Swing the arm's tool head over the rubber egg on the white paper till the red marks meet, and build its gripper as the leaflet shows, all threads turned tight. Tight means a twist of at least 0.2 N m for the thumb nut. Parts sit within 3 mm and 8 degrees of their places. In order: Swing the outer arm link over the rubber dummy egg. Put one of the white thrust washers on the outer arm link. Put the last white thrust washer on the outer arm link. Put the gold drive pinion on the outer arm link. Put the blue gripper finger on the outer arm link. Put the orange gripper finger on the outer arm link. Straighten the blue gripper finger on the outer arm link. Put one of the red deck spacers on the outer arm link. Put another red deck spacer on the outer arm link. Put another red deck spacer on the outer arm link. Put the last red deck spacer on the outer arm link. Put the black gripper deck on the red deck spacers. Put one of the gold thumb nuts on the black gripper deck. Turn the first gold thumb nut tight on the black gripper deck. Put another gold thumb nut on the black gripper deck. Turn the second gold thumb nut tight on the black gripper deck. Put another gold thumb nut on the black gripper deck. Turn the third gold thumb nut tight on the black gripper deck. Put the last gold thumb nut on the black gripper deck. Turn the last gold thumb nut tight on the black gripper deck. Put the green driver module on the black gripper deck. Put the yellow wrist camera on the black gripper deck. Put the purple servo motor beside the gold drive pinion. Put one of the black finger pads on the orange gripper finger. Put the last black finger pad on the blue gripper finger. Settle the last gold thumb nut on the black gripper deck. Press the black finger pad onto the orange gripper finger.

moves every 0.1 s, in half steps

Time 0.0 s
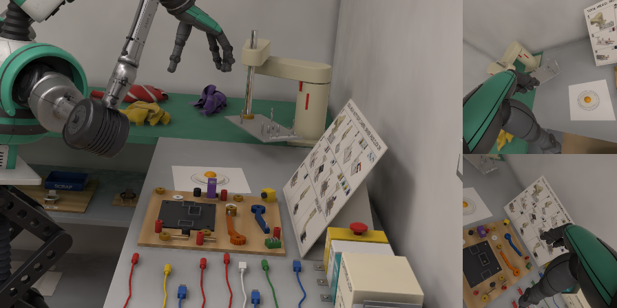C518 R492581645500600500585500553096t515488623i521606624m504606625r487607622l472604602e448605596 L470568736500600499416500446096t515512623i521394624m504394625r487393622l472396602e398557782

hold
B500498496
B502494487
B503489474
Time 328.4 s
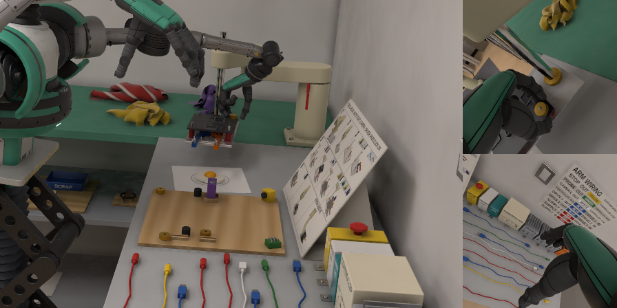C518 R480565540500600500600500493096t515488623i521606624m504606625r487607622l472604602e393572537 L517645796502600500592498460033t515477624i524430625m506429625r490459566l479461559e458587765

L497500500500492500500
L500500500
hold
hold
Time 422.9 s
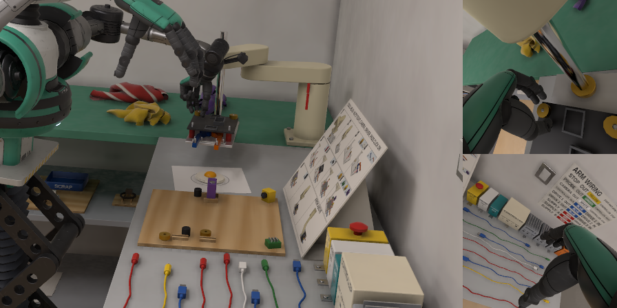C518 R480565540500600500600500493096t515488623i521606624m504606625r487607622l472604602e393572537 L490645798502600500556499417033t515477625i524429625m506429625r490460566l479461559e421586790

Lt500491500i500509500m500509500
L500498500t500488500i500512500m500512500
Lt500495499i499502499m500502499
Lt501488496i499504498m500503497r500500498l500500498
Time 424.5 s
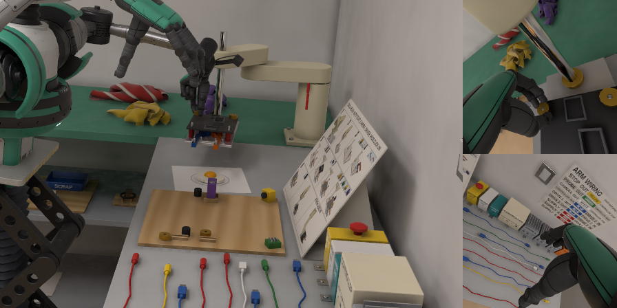C518 R480565540500600500600500493096t515488623i521606624m504606625r487607622l472604602e393571537 L490645798501600500525500403015t519468624i523437625m506438624r490459557l478459552e413588792

L498498499500518500500
L500498500500516500500t494474489r500499499
L500498500500512500500
L500498500501510498500
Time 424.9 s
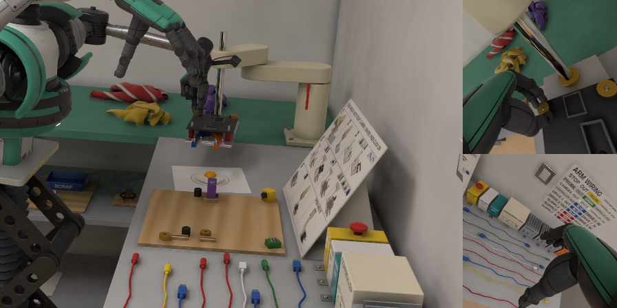C518 R480565540500600500600500493096t515488623i521606624m504606625r487607622l472604602e393571537 L490645798501600500514500401015t520468624i523437625m506439624r490458556l478459551e410589792

L500498500500508500500t491474489i499515495m500510496r500499500
L500498500500508500500
L500500500500500500500
Lt490474489
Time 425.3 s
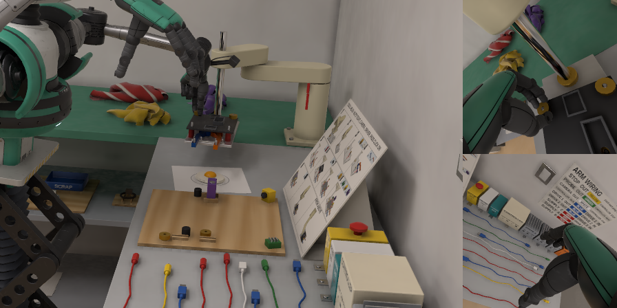C518 R480565540500600500600500493096t515488623i521606624m504606625r487607622l472604602e393571537 L490645798501600500512500401015t520467624i524437625m505439624r490457556l478459551e409589792

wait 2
Lt489474488i498514495
Lt496481493i498511497m500508497
Lt497493498i499504499m500503499
Lt500501500i500499500m500499500
Li500499500
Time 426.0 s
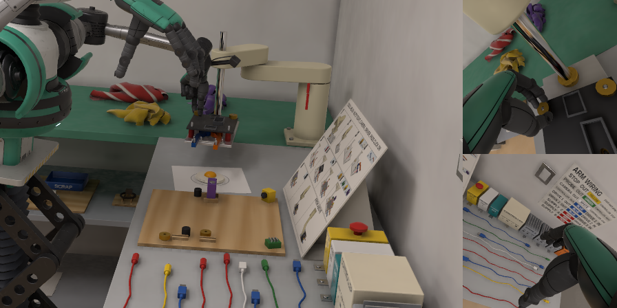C518 R480565540500600500600500493096t515488623i521606624m504606625r487607622l472604602e393572537 L490645798501600500512500401016t521468624i524436625m505438624r490457556l478459551e410589792

Lt499502500i500498500m500498500
Lt499502500i500498500m500498500
Lt498507500i500494500m500494500r500501501l500501501
Lt496508500m501493500r500500503l500501504
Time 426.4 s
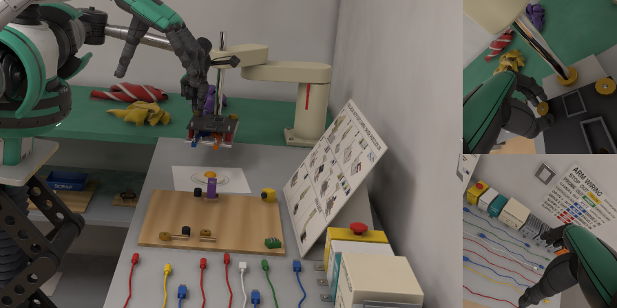C518 R480565540500600500600500493096t515488623i521606624m504606625r487607622l472604602e393572537 L490645798501600500512500401026t520473624i524431625m505433624r490457557l478459552e409589792

Lt496505500i500497500m501495501r500502506l500501503
Lr500501504l501501506
Lt498500500r500503504
Lr500502503l501501504
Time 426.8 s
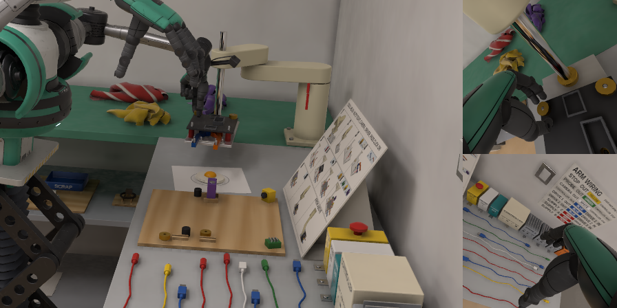C518 R480565540500600500600500493096t515488623i521606624m504606625r487607622l472604602e393572537 L490645798501600500512500401032t516477624i524430625m506430625r490460562l479461558e409589792

Lr500501503l500500502
Lr500500502l500500501
Lr500500502
L500494500t499503500i500497500m500497500r500499502
L500476500i500496500m500496500
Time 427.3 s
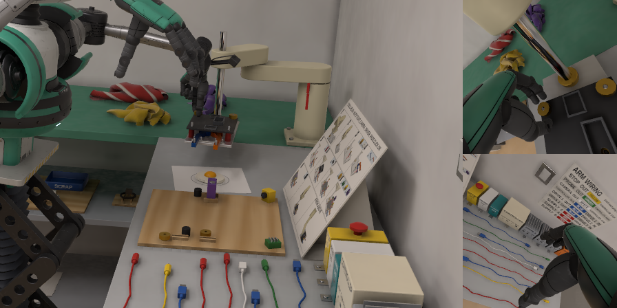C518 R480565540500600500600500493096t515488623i521606624m504606625r487607622l472604602e393572537 L490644798501600500512500401035t515478624i524428625m506428625r490460566l479461559e409589792

L500458497t500503500
L501456490500504500500
L504464477500510500500
L509482455500520500500
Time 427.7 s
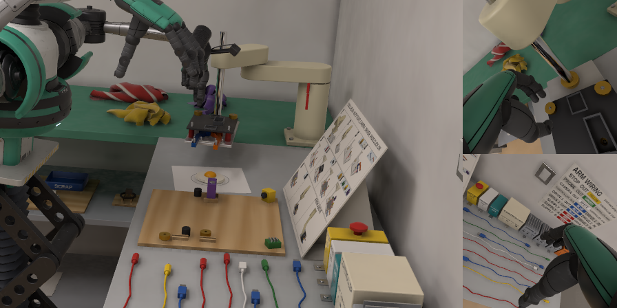C518 R480565540500600500600500493096t515488623i521606624m504606625r487607622l472604602e393571537 L490636794501600500507500400039t515480624i524426625m506426625r490459566l479461559e409588792

L515498434500530500500
L517506419500534500500
L518506415500536500500
L519506413500538500500
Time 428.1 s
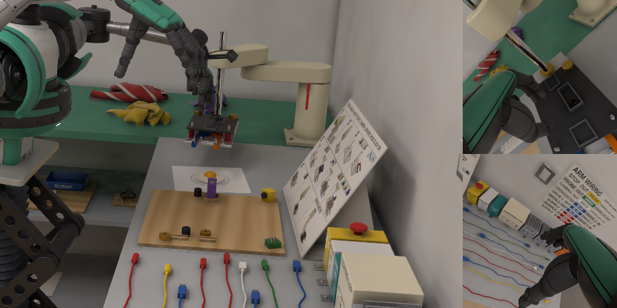C518 R480565540500600500600500493096t515488623i521606624m504606625r487607622l472604602e393571537 L494637777501600501481501402039t515480624i524426625m506426625r490459566l479461559e412587792

L519506413500538500500
L518506415500538500500
L518506415499538502500
L518506415499538502500
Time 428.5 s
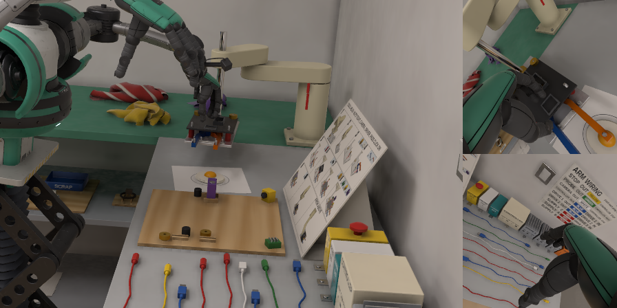C518 R480565540500600500600500493096t515488623i521606624m504606625r487607622l472604602e393571537 L498638759501600501455501411039t515480624i524426625m506426625r490459566l479461559e419586791

L518506415498538499500e538490490
L515506415498538499500e537486487
L513506417500538500500
L512508415500538500500
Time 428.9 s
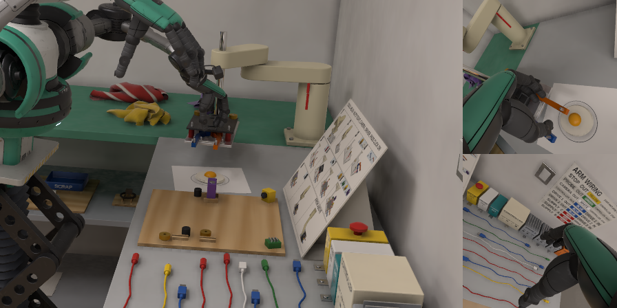C518 R480565540500600500600500493096t515488623i521606624m504606625r487607622l472604602e393571537 L502640741501600501432501427039t515480624i524426625m506426625r490459566l479461559e427584788

L509510416498538499500
L505510417497538500500
L502510418499538502500
L501510419500538500500e538490480
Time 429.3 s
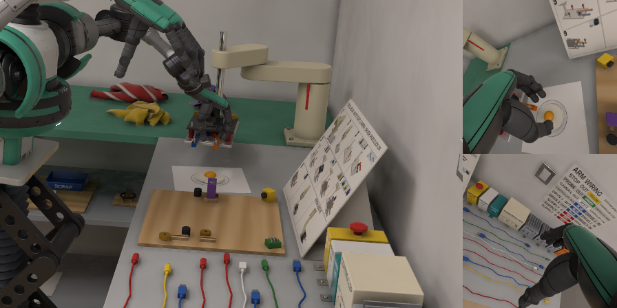C518 R480565540500600500600500493096t515488623i521606624m504606625r487607622l472604602e393571537 L503642723501600501414501449039t515480624i524426625m506426625r490459566l479461559e436583784

L499510418498538499500
L498510416498538499500
L495510414500538500500
L489514414500538500500
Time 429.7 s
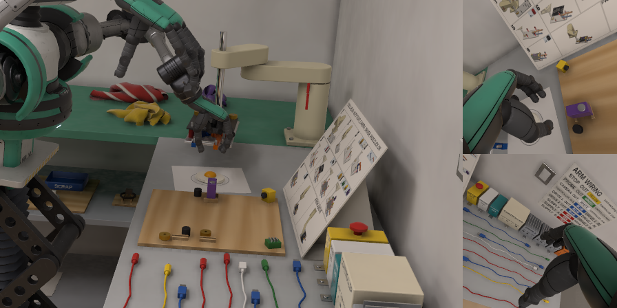C518 R480564540500600500600500493096t515488623i521606624m504606625r487607622l472604602e393572538 L502645705501600501403501474039t515480624i524426625m506426625r490459566l479461559e445581778

L486516415500538500500
L485516413499538502500
L484516415499538502500
L481516415498538499500e537498460
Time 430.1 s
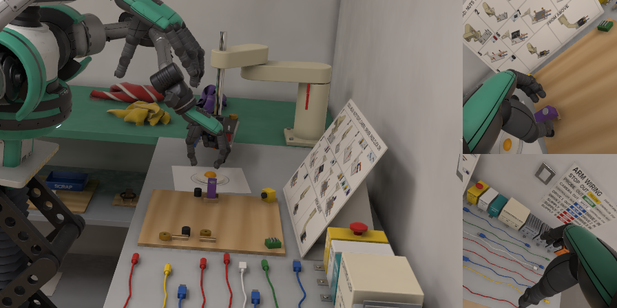C518 R480565540500600500600500493096t515488623i521606624m504606625r487607622l472604602e393572537 L499648687501600501400501502039t515480624i524426625m506426625r490459566l479461559e454582770

L475518415498538499500e535500459
L472518416498538499500e535500456
L471522417499538502500
L471520417500536500500
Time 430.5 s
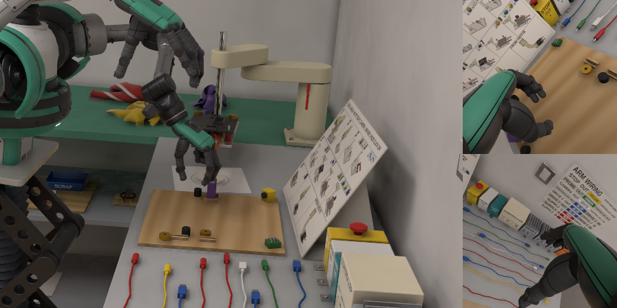C518 R480565540500600500600500493096t515488623i521606624m504606625r487607622l472604602e393572537 L494652669501600501405500530039t515480624i524426625m506426625r490459566l479461559e462582760

L471520417500536500500
L469520416500538500500
L469520416499538502500
L469518416497538500500
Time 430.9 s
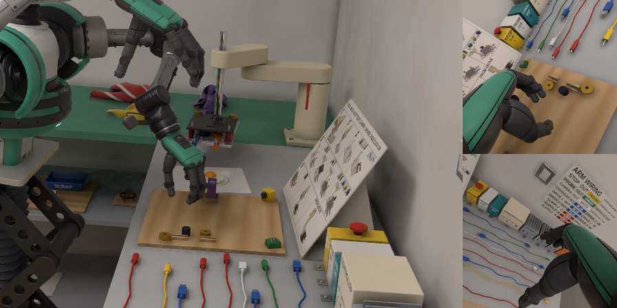C518 R480565540500600500600500493096t515488623i521606624m504606625r487607622l472604602e393571537 L487657651500600501416500555039t515480624i524426625m506426625r490459566l479461559e469584748

L470520419498538499500
L473520427500536500500
L478522436499532502500
L485526456497520500500
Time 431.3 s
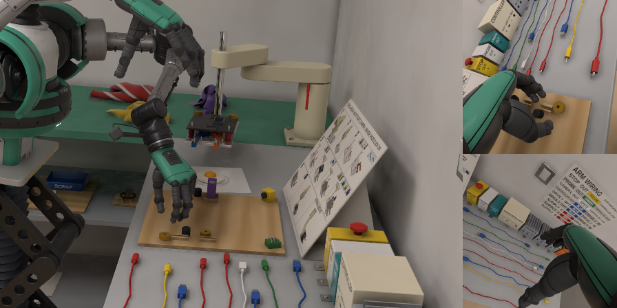C518 R480565540500600500600500493096t515488623i521606624m504606625r487607622l472604602e393571537 L482661635500600501433500574039t515480624i524426625m506426625r490459566l479461559e472587736

L491528477498508499500
L497518492
hold
hold
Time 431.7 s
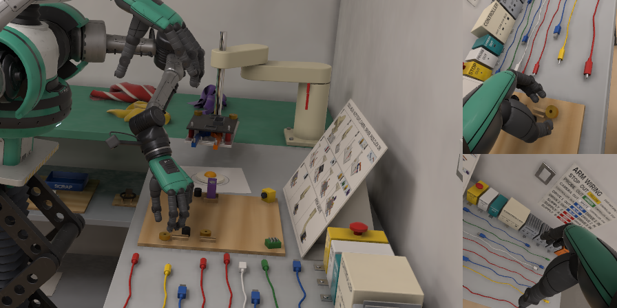C518 R480565540500600500600500493096t515488623i521606624m504606625r487607622l472604602e393572537 L481665633501600501434500575039t515480624i524426625m506426625r490459566l479461559e473589733

L502514501499500502500
L502530501
L502536501
L499530502
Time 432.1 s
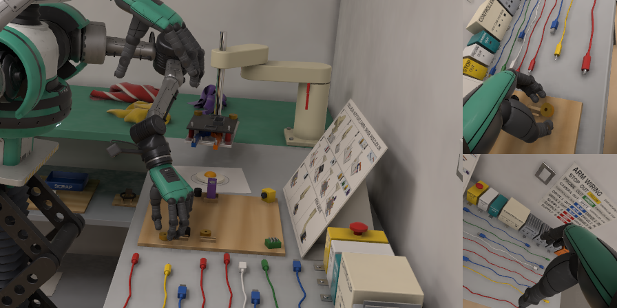C518 R480565540500600500600500493096t515488623i521606624m504606625r487607622l472604602e393572537 L482670633500600500434500575039t515480624i524426625m506426625r490459566l479461559e473592732

L499518502
hold
hold
Lt500497500i500503500m500503500
Lt500495500i500505500m500505500
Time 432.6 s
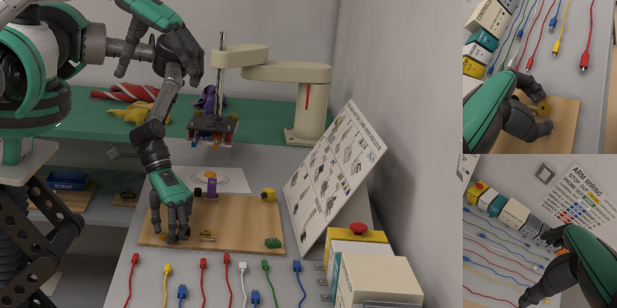C518 R480565540500600500600500493096t515488623i521606624m504606625r487607622l472604602e393572537 L482672634500600500434500575037t515479624i524427625m506427625r490459566l479461559e473594732

hold
Lt500496500i499505500m500505500
Lt500497500i499506500m500505500
Lt500497500m500505500
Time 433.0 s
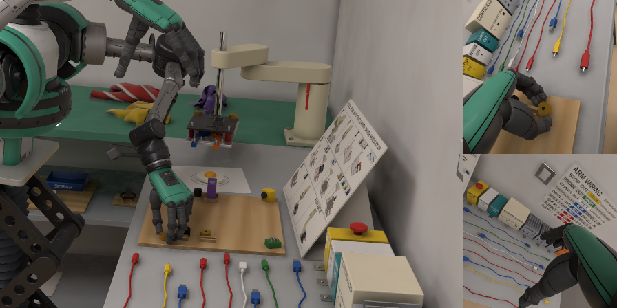C518 R480565540500600500600500493096t515488623i521606624m504606625r487607622l472604602e393572537 L482672633501600500434500575027t515474624i524431626m506433625r490459566l479461559e473594732

Lt500497500i500506500m500505500
Lt500497500i500507499m500505500
Lt499497501i500507500m500500499
Lt499497500i500507499m500499499
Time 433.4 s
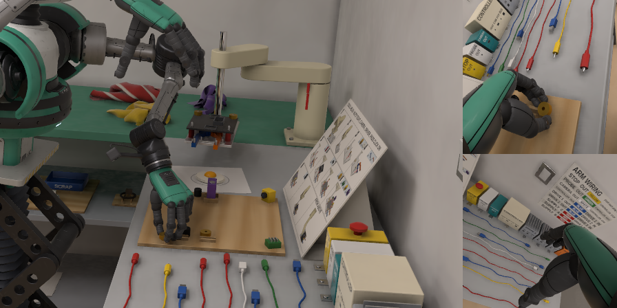C518 R480565540500600500600500493096t515488623i521606624m504606625r487607622l472604602e393572537 L482672633501600500434500575021t515472625i524436626m506435625r490459566l479461559e473594732

Lt500498499i500502499m500503499r500500499
Lt501493498i499504499m500506499r500500498l500500499
Lt502489497i499506498m500509498r500500497l501500497
Lt502489497r500500497
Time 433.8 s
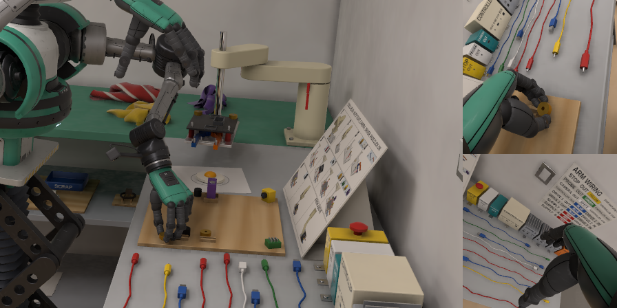C518 R480565540500600500600500493096t515488623i521606624m504606625r487607622l472604602e393572537 L482672633500600500434500575018t515470624i524437626m507437625r490459564l479461557e473594732

Lt502488497i499508498m499508498r500500497
Lr500500497l501500498
L499500502r500500497l500500498
L500486503r500500497l500500498
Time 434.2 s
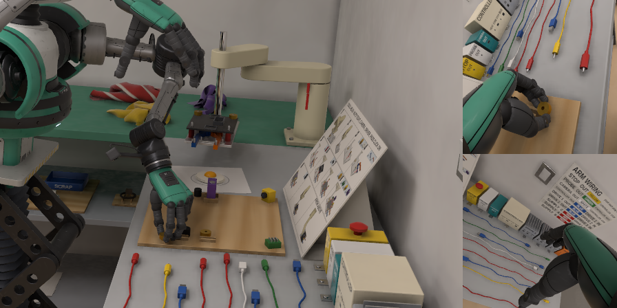C518 R480565540500600500600500493096t515488623i521606624m504606625r487607622l472604602e393572537 L482672633500600500434500575017t515469624i525437626m506437626r490460561l479461555e473594732

L503462508r500500497l500500498
L509448529500494500500
L518448555500484500500t502491498m500504498r500499497l500499498
L527456579500476500500t501492498i498507498m500503499
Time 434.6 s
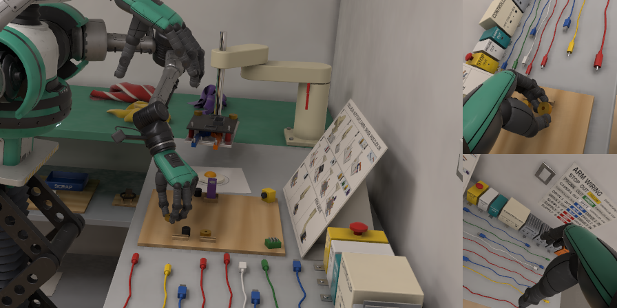C518 R480565540500600500600500493096t515488623i521606624m504606625r487607622l472604602e393572537 L484662641501600500428501570016t516470624i525437626m506440625r491459558l479460553e472588739

L533464591500474500500t501491497m500503498e472470582
L533468597500474500500t501489496i498508497r499499499l500499499e465472581
L533468597502472501500t501488496m500504498
L534468598502472501500r499499499l500499499
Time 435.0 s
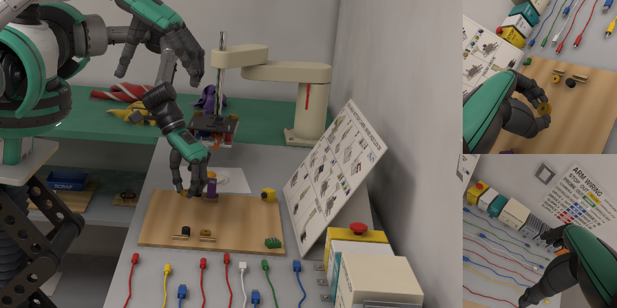C518 R480565540500600500600500493096t515488623i521606624m504606625r487607622l472604602e393571537 L491655662501600500416501554016t515470624i524437625m506440625r490458556l478459551e464583756

L534470598500472500500r500498499
L532472601502472501500
L532472601503472500500
L530472600502472501500
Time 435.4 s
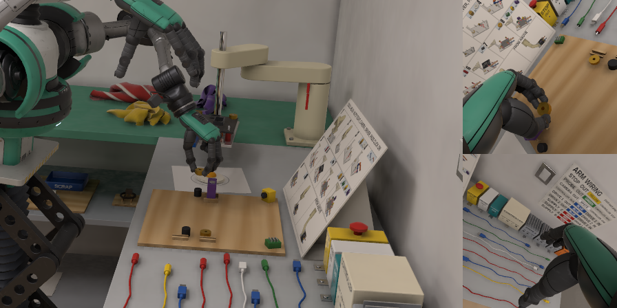C518 R480565540500600500600500493096t515488623i521606624m504606625r487607622l472604602e393572537 L498649683501600500407501536016t515470624i524437625m506439625r490457556l478458551e453581771

L529474601500472500500
L526476602500474500500
L526478602503474500500t502493498i499506498m501502499e438498544
L525480603503472500500e439498537
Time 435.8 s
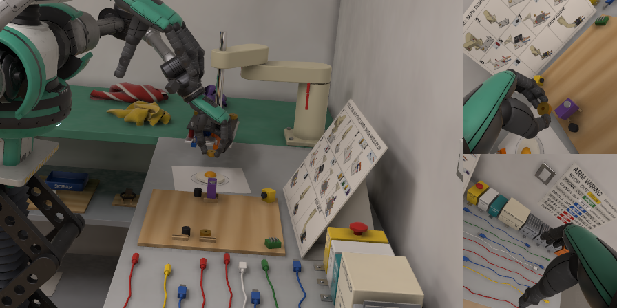C518 R480565540500600500600500493096t515488623i521606624m504606625r487607622l472604602e393572537 L503644705501600500401501517017t515470624i524437625m506439625r490457556l478458551e438581782

L525480603502472501500t502492498
L522480603500474500500m500501500
L519484606500474500500
L519484606501474498500
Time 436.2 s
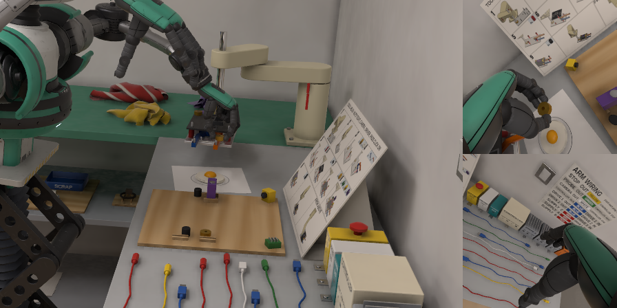C518 R480565540500600500600500493096t515488623i521606624m504606625r487607622l472604602e393572537 L508640728500600499400500497017t516470624i524437625m506439625r490457556l478458551e425584789

L519486606503474500500t501492498
L518488605502474501500
L517488607500472500500
L516488604501472498500
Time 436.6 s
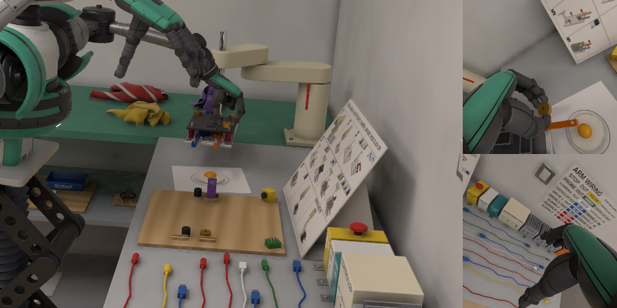C518 R480565540500600500600500493096t515488623i521606624m504606625r487607622l472604602e393572537 L511638750501600500403500477017t516470624i524437625m506439625r490457556l478458551e415587791

L515490597503474500500
L511502576502480501500
L508516546500490500500
L503518521500496500500
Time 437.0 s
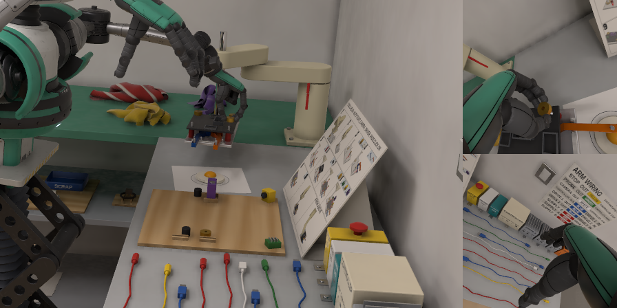C518 R480565540500600500600500493096t515488623i521606624m504606625r487607622l472604602e393572537 L513639764500600500406500466017t516470624i524437625m506439625r490457556l478458551e412588792

L500508506
L500502500
hold
hold
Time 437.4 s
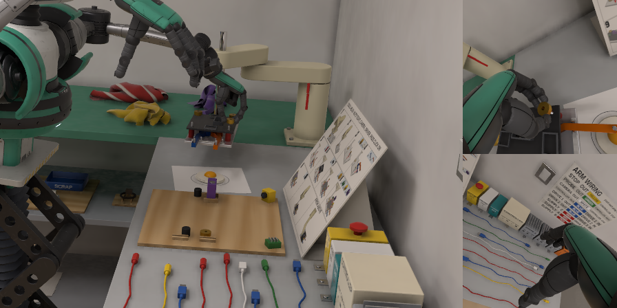C518 R480565540500600500600500493096t515488623i521606624m504606625r487607622l472604602e393572537 L513640764500600500406500466017t516470624i524437625m506439625r490457556l478458551e412588792

L498500499501500498500
L496502499
L496504499
hold
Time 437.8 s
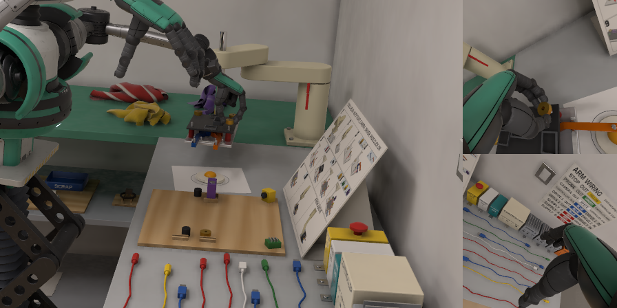C518 R480565540500600500600500493096t515488623i521606624m504606625r487607622l472604602e393572537 L513640764501600501406501466017t516470624i524437625m506439625r490457556l478458551e411588792

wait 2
L500500500
L498502499500502500500
hold
L500504500
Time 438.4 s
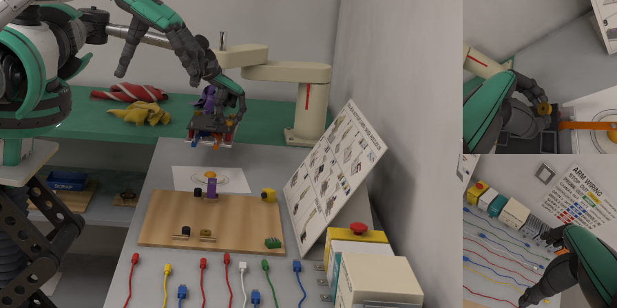C518 R480565540500600500600500493096t515488623i521606624m504606625r487607622l472604602e393572537 L513641764501600501406501467017t516470624i524437625m506439625r490457556l478458551e411588792

L500506500
L500508500
L500508500
L500500500
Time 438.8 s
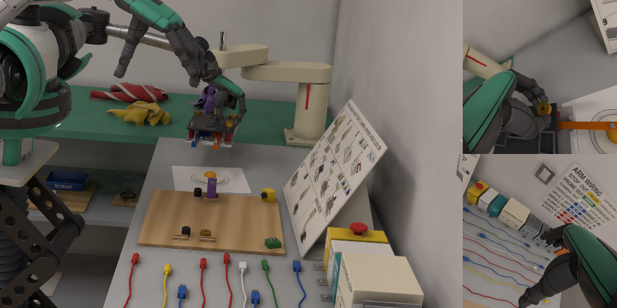C518 R480565540500600500600500493096t515488623i521606624m504606625r487607622l472604602e393572537 L513642764501600501406501467017t516470624i524437625m506439625r490457556l478458551e411588792

Lt501491498i498507498m500502499
hold
hold
Lt501490498m500502500
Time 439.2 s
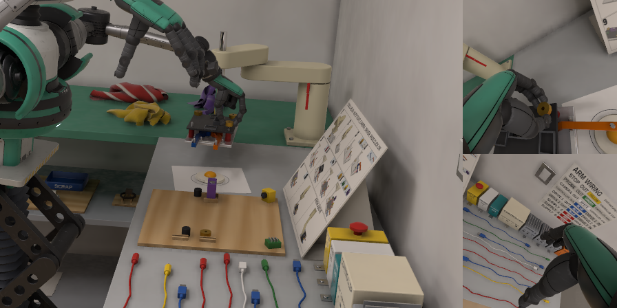C518 R480565540500600500600500493096t515488623i521606624m504606625r487607622l472604602e393572537 L513642764501600501406501467017t516470624i524437625m506439625r490457556l478458551e411588792

hold
Lt501491498m500501500
L500498503t501492498i499506498
L502496504497498500500
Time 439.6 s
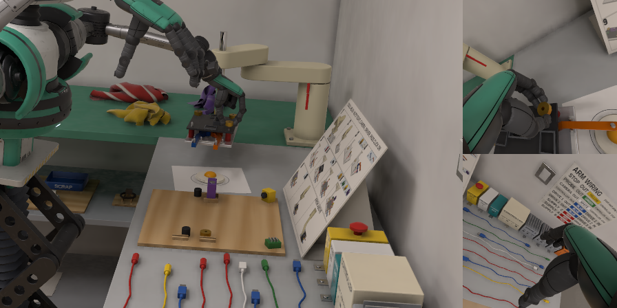C518 R480565540500600500600500493096t515488623i521606624m504606625r487607622l472604602e393572537 L513642764501600500406501466017t516470624i524437625m506439626r490457556l478458551e411588792

L502498504m500502499
L500502500
L498506499
L500506500
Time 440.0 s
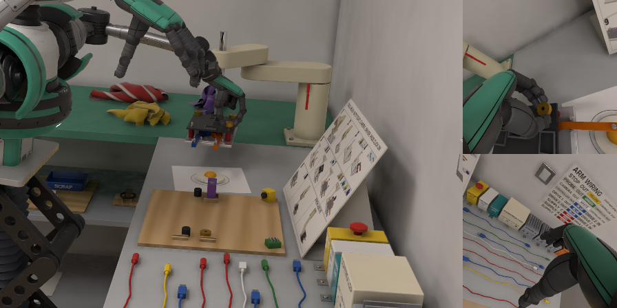C518 R480565540500600500600500493096t515488623i521606624m504606625r487607622l472604602e393572537 L513642764501600499406500466017t516470624i524437625m506439625r490457556l478458551e411589792

L500506500
L500508500
L500508500
hold
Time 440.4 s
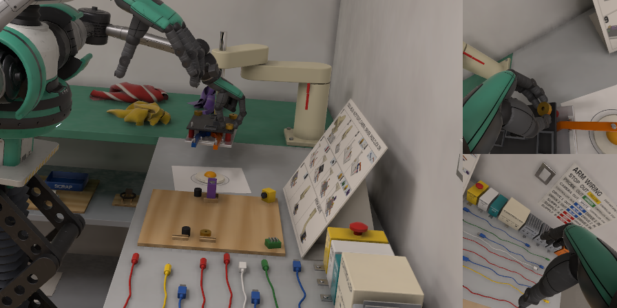C518 R480565540500600500600500493096t515488623i521606624m504606625r487607622l472604602e393572537 L513644764501600499406500466017t516470624i524437625m506439625r490457556l478458551e411589792

L500502500
L500502500
L500504500
hold
L500500500t501490497
Li499507498
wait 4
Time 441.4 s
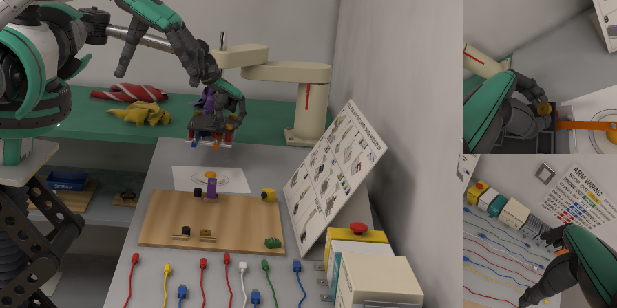C518 R480565540500600500600500493096t515488623i521606624m504606625r487607622l472604602e393572537 L513644764501600499406500466017t516470624i524437625m506439625r490457556l478458551e411589792

L500500500500526500500t501492498i499506499
L500500500500550500500
L499500502500562500500
L499500502500558500500t501494499i499505499
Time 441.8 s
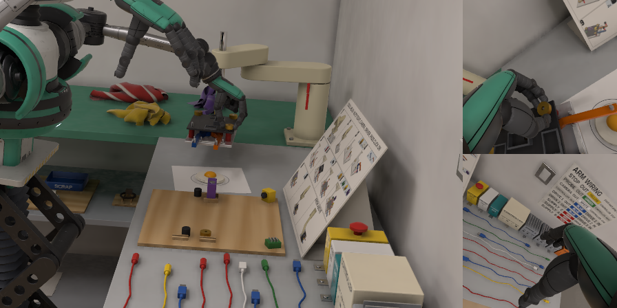C518 R480565540500600500600500493096t515488623i521606624m504606625r487607622l472604602e393572537 L513644764500600499400500494017t516470624i524436626m506439625r490457556l478458551e408589792

L499500502500536500500t500498500i500502500m500501500
L500500500500514500500t500501500i500500499m500499500
Lt499501500i500499500
Lt499502500i500498500m500498500
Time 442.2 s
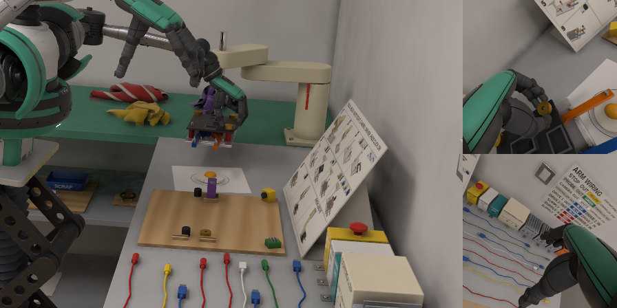C518 R480565540500600500600500493096t515488623i521606624m504606625r487607622l472604602e393572537 L513644765500600500401500511020t516471624i524435626m506438625r490457556l478458551e408589792

Lt499503500i500498500m500497500
Lt500506500i500494500m500492500r500501501l500501501
Lt500505500m500492500r500501502
Lt500503500i499497500r500502506l501502505
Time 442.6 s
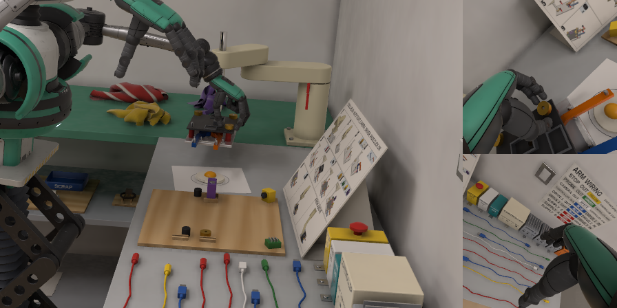C518 R480565540500600500600500493096t515488623i521606624m504606625r487607622l472604602e393572537 L513644764500600500401500511032t516476624i524429626m506430625r490458557l478459552e408589792

Lm500498500r500501504l501501504
L500500500500494500500r500502507l501502504
L498500499500466500500r500501505l500500504
L498500499500436500500l500500504
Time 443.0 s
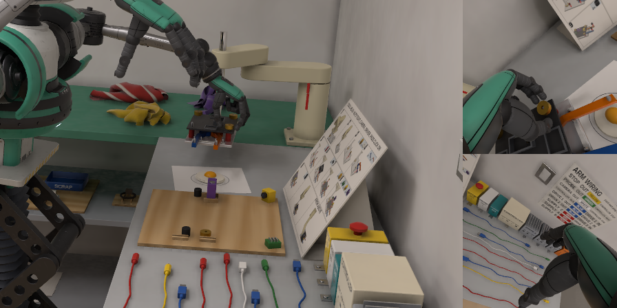C518 R480565540500600500600500493096t515488623i521606624m504606625r487607622l472604602e393572537 L513644764500600499400500494033t516477624i523429626m506429625r490460565l479461558e408589792

L501498498500412500500r500500502
L501500498500396500500
L503500500500388500500
L504498501502386501500e599478474
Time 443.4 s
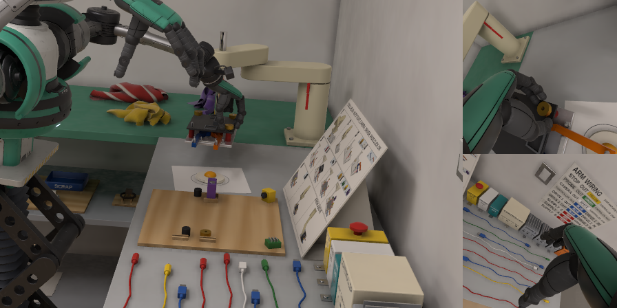C518 R480565540500600500600500493096t515488623i521606624m504606625r487607622l472604602e393572537 L513644764501600498431499428033t516477624i523429626m506429625r490460566l478461559e418587791

L502500501502386501500
L502496501502386501500
L500500500502386504500
L502500501502386504500
